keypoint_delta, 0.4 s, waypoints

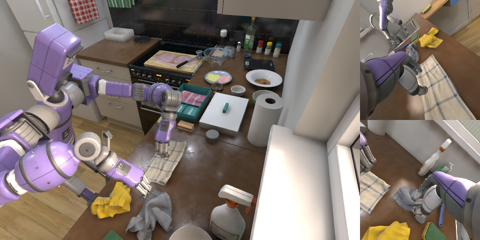R -173 614 364, 0 100 0, 96 0 -29, 46, tips 15 16 124, 21 78 126, 4 77 125, -12 78 121. L -96 670 578, 6 100 -4, 35 1 94, 46, tips 15 -16 124, 21 -78 125, 4 -78 126, -13 -78 121. Base. Camera 754, -3 66 75, 100 5 0

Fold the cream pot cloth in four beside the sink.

R498498496499500501499500501t500500500i500501500m500500500r500500500 L497568497485500501491500509t500500500i500500500m500500500r500500500
